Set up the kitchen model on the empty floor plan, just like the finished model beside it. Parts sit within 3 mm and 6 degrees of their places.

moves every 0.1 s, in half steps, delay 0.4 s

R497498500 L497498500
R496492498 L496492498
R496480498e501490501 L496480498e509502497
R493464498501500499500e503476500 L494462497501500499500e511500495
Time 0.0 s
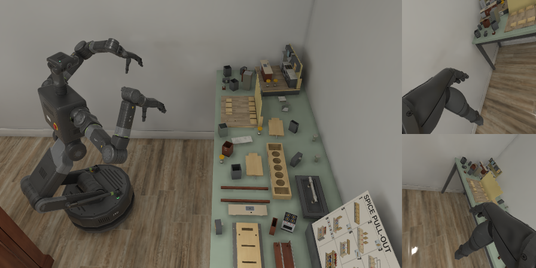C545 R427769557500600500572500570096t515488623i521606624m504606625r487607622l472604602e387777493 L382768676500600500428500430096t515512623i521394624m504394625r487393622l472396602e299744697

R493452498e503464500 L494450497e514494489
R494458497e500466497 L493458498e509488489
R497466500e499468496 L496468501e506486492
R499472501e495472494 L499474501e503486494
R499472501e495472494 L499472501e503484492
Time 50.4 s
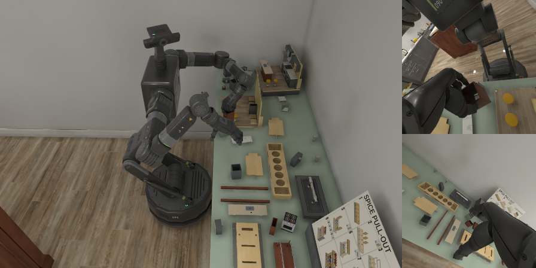C545 R522733472500600500600500496096t515488623i521606624m504606625r487607622l472604602e443737457 L534799601501600500591499541029t515484624i515424625m506455562r490457556l478459551e525755674

L507534612503536500500e480452546
L503542579501524501500e487480527
L503546544501514501500e491500514
L502544520
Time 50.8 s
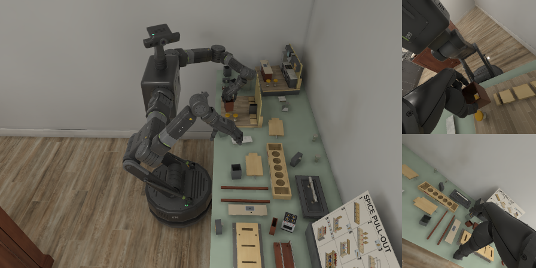C545 R522733472500600500600500496096t515488623i521606624m504606625r487607622l472604602e442737457 L536800625501600500599499515029t515484624i515424625m506455562r490457556l478459551e519752689

L500532506
L500520503
L499508501
Lt500483497
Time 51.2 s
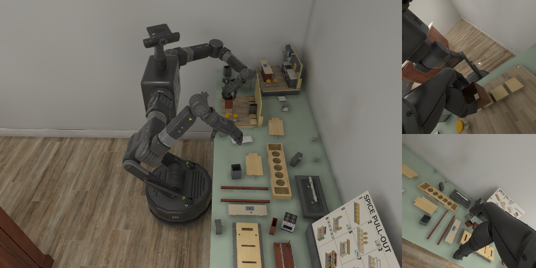C545 R522733472500600500600500496096t515488623i521606624m504606625r487607622l472604602e442737457 L537808642500600500600500496029t515484624i515424625m506455562r490457556l478459551e516747696

hold
hold
hold
hold
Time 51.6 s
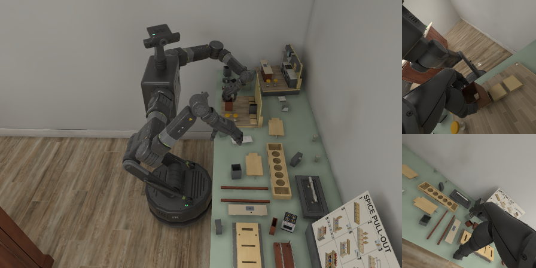C545 R522733472500600500600500496096t515488623i521606624m504606625r487607622l472604602e443737457 L537813643500600501600500495029t515484624i515424625m506455562r490457556l478459551e516749695

hold
L500500503
hold
L500504503
L500512503
L500520503
L501522501
L501520501
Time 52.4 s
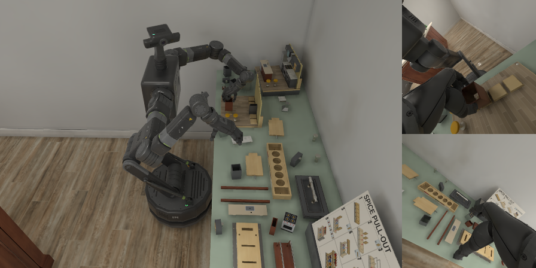C545 R522733472500600500600500496096t515488623i521606624m504606625r487607622l472604602e443737457 L537813643500600501600500495029t514484624i515424625m506455562r490457556l478459551e516749695

L499516501499502499500
L499512501
L499506501
L499506501
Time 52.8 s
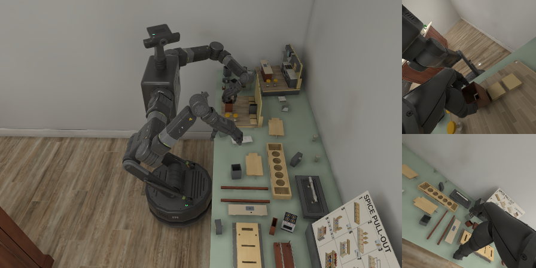C545 R522733472500600500600500496096t515488623i521606624m504606625r487607622l472604602e443737457 L538817643500600501600500495029t514484624i515424625m506455562r490457556l478459551e516751695

hold
hold
L499504501t500490499i501509499
Lt500499500i500501500
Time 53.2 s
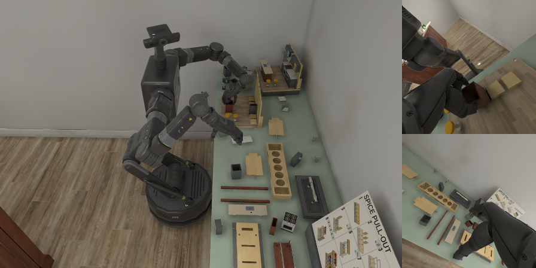C545 R522733472500600500600500496096t515488623i521606624m504606625r487607622l472604602e443737457 L538819643501600500600499495029t514484624i515425625m506455562r490457556l478459551e516752694

L499502501t500501500i500499500
Lt500501500i500499500
L499498501t500501500i500498500
L499492501t500502500i500497500
L499474501t500505500i500494500m500501504r500501502l500501502
L500458506500496500500t500502500i500497500m500501506l501502503
L508454523500482500500t500505500i500494500m500501507r500502506l501502505
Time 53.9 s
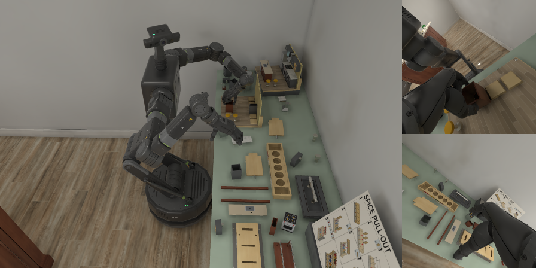C545 R522733472500600500600500496096t515488623i521606624m504606625r487607622l472604602e443737457 L538819643501600500600499495032t514486624i515423625m506455562r490457556l478459551e516752694

L517460544500464500500m500500506r500501503e476478536
L525468564500446500500t501502500m500500505e466478549
L529474577500436500500r500502503l500500502e456484555
L530480581500432500500m500500502r500502504e455490554
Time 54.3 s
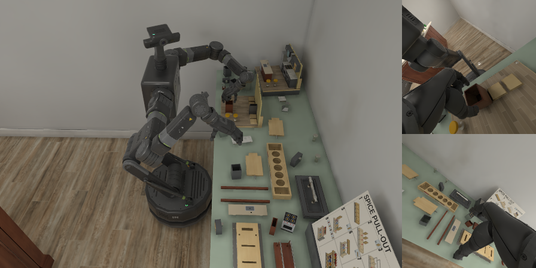C545 R522733472500600500600500496096t515488623i521606624m504606625r487607622l472604602e443737457 L538814643501600500600499496037t514490624i515418625m506456567r490458558l478460553e516750695

L530480581500432500500l500500502e453490550
L532482580500432500500m500500501r500500502l500500502e452490545
L532482580500432500500e454490541
L532486580500432500500r500499501e455492537
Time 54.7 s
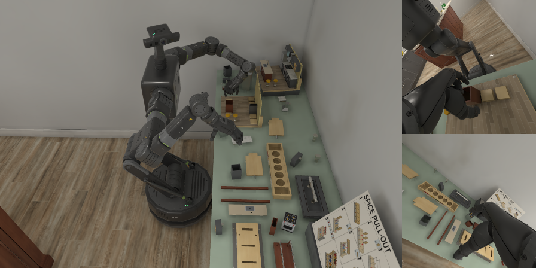C545 R522733472500600500600500496096t515488623i521606624m504606625r487607622l472604602e442737457 L543808656500600501594499533042t515492624i515414625m506457573r490460563l479461557e510746704

L532486580499432499500e459496533
L530486581499432499500e458494531
L530486581500432500500e460492527
L530486579500434500500
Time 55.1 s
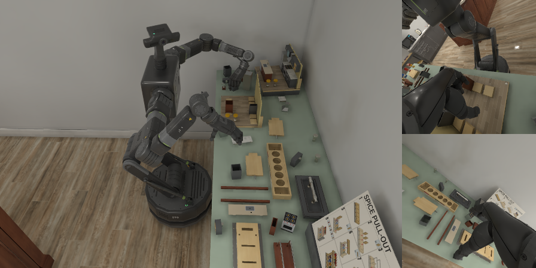C545 R522733472500600500600500496096t515488623i521606624m504606625r487607622l472604602e442737457 L549804671500600501569500572042t515492624i515414625m506457574r490460565l478461559e501745713

L532484580500432500500
L530486579500432500500
L532486580500432500500
L532486580501432499500
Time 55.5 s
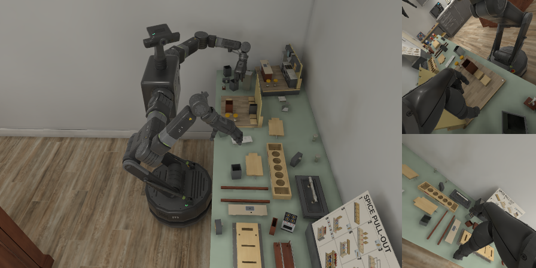C545 R522733472500600500600500496096t515488623i521606624m504606625r487607622l472604602e442737457 L555802687499600500528500596042t515492624i515414625m506457574r490460566l478461559e493743719

L530484579501432499500
L530482579501432499500
L530484579500432500500e479488509
L532494577500434500500e483490505
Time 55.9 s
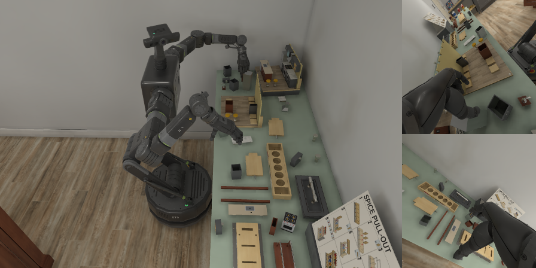C545 R522733472500600500600500496096t515488623i521606624m504606625r487607622l472604602e442737457 L561799703499600500482500598042t515492624i515414625m506457574r490460566l478461559e486743723

L533510579501432499500e491496505
L530538576501434499500e494508503
L528558570501438499500e503514500
L522566559501450499500
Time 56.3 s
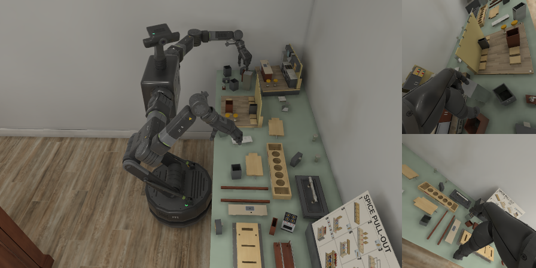C545 R521733473500600500600500496096t515488623i521606624m504606625r487607622l472604602e442737457 L567796719499600499439500579042t515492624i515414625m506457574r490460566l478461559e482742725

L520560544501462499500
L512550527501476499500
L505536511500488500500
L501522501
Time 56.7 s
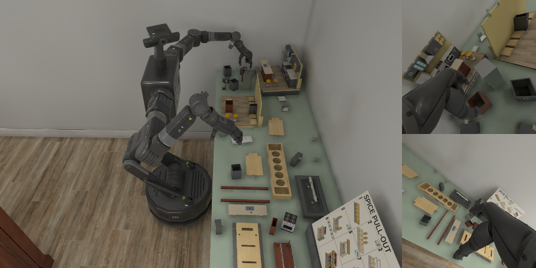C545 R521733472500600500600500496096t515488623i521606624m504606625r487607622l472604602e442737457 L573802732500600499413500550042t515492624i515414625m506457574r490460566l478461559e481742725

hold
hold
hold
hold
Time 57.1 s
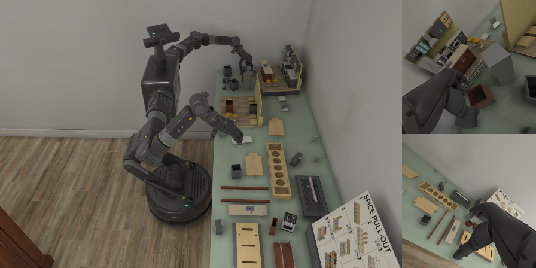C545 R522733473500600500600500496096t515488623i521606624m504606625r487607622l472604602e442737457 L575813739500600499405500532042t515492624i515414625m506457574r490460566l478461559e483746724

hold
hold
L500500497
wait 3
L500514497
L502528496503500500500t500497500i501503500
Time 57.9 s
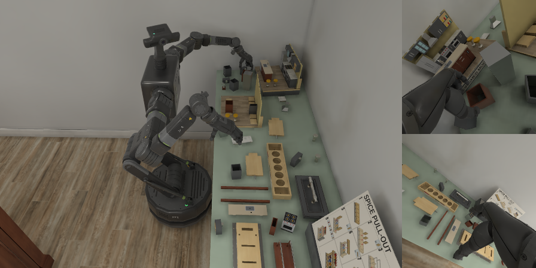C545 R522733473500600500600500496096t515488623i521606624m504606625r487607622l472604602e442737457 L575814739500600499405500532042t515492624i515414625m506457574r490460566l478461559e483746724

L500534494t500491500i501509500
L502530496t500498500i500502500
L500518497500502500500t500494500i500505500m500500499r500500499l501500499
Lt499500500i500502500m500499500r500500501l501500500
L500500500t500497500i500505500m500500501r500500501
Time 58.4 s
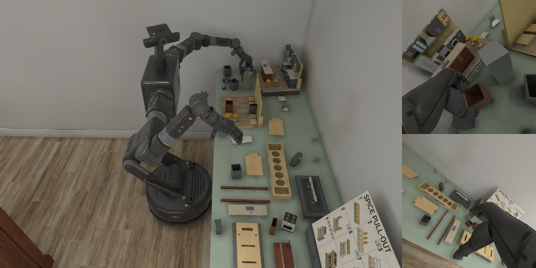C545 R521733473500600500600500496096t515488623i521606624m504606625r487607622l472604602e442737457 L575816738500600500405500532041t515492624i515414625m506457574r490460566l478461559e484747724

Lt500496500i500505500m500500501
hold
L500498500m500500499r500500499
Lt501490499i501510499m500500497r500500497l500500498
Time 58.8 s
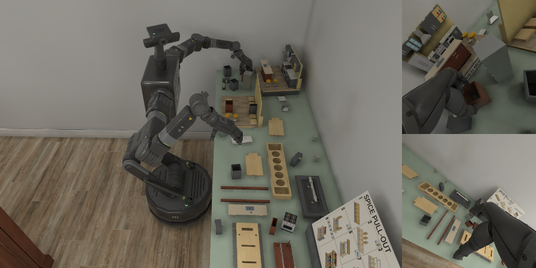C545 R522733473500600500600500496096t515488623i521606624m504606625r487607622l472604602e442737457 L575821738500600500406500533032t515486624i515421625m506456574r490460565l479461559e485749723

Lt501483497i501517497l500500497
Lm500500497r500500497
L500486500t501481497i502519496m500500497r500500497l501499497
L500466500t501482497m500500497r500500497
L500436497m500500497r500500497l501499498
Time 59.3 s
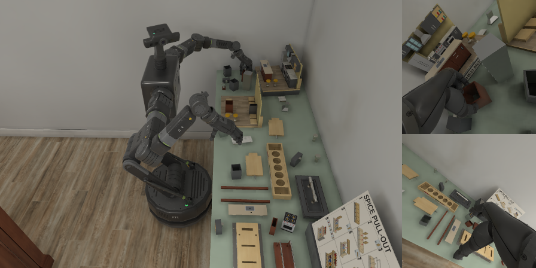C545 R522733473500600500600500496096t515488623i521606624m504606625r487607622l472604602e442737457 L575821737500600501406500533029t515484624i515424626m506456573r490460564l479461558e485749723

L499410496500504500500m500500497r500500497l500500498
L496390490500510500500e484458512
L489384480500520500500m500500497r500499497l500500498
L487380471500530500500
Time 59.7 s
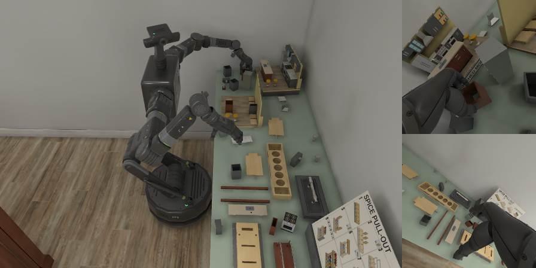C545 R522733473500600500600500496096t515488623i521606624m504606625r487607622l472604602e442737457 L575818738500600501406500533028t515484624i515424625m506456569r490460561l479460555e484748723

L484384466500534500500
L481400460499542501500m500499498r499499499l500499499
L476428446499556501500
L473468437499566501500
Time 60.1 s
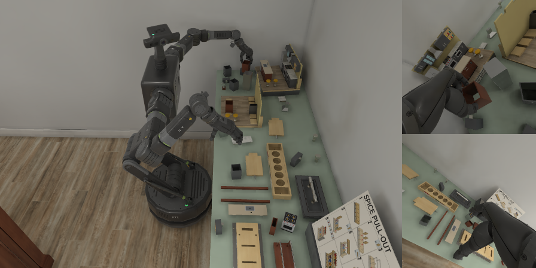C545 R522733473500600500600500496096t515488623i521606624m504606625r487607622l472604602e443737457 L574796735500600501409500542028t515484624i515424625m506456565r491459558l479460552e480741726

L469506433501570501500r500498499l500499499e519498493
L469528433500570503500e519502491
L471528434499570501500
L471520434499570501500
